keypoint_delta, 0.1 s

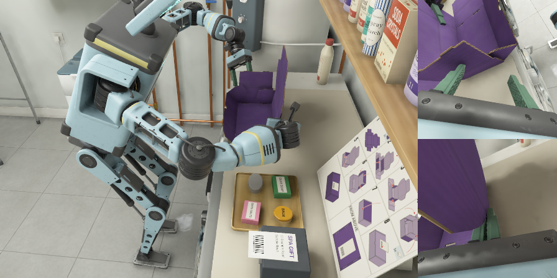R 239 707 1018, 4 38 93, 98 15 -11, 2. L 128 681 1299, 13 70 -70, -65 60 47, 82. Base. Camera 1631, -2 61 79, 100 3 0

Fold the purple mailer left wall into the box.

R500500500506501499497499500 L479501487502504504521502511 B500500500
